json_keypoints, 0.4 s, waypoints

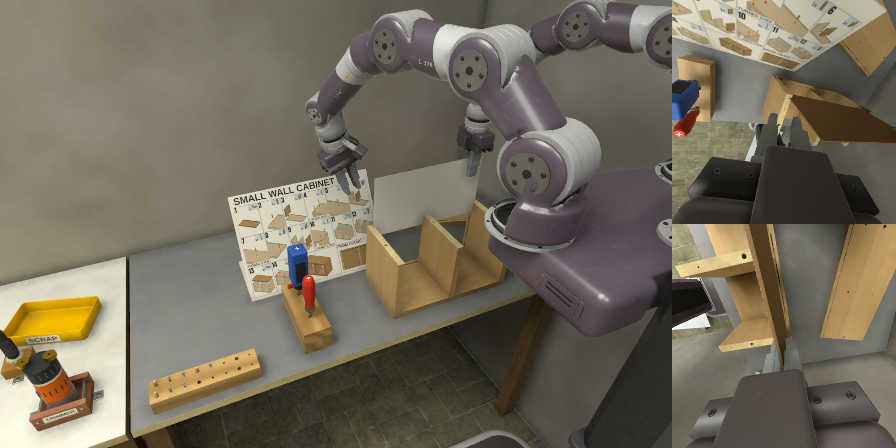R 524 -72 1104, -1 0 -100, 100 1 -1, 7. L 530 287 1130, 0 -30 -95, 13 -94 30, 20. Base. Camera -323 649 1659, 77 -29 -57, -36 -93 -2
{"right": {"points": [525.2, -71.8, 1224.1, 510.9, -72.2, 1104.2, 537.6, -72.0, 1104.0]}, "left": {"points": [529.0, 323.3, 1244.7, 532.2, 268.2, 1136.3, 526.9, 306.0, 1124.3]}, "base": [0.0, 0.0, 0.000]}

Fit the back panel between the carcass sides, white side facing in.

{"right": {"points": [524.1, -71.7, 1128.0, 513.0, -71.2, 1008.1, 533.1, -71.0, 1007.9]}, "left": {"points": [529.0, 323.5, 1244.6, 532.2, 268.4, 1136.2, 526.9, 306.2, 1124.2]}, "base": [-0.2, 0.0, 0.000]}
